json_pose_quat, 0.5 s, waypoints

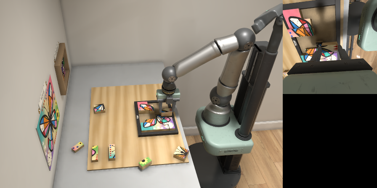R 353 85 79, 1 -1 -100, -100 0 -1, 54. Base. Camera 597 1153 1066, -8 -77 -63, -100 10 1
{"arm": {"position": [0.353, 0.085, 0.079], "rotation": [0.003, 0.707, -0.707, 0.007], "gripper": 0.054}, "base": [0.000, 0.000, 0.000]}

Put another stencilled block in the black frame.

{"arm": {"position": [0.353, 0.086, 0.068], "gripper": 0.048}}
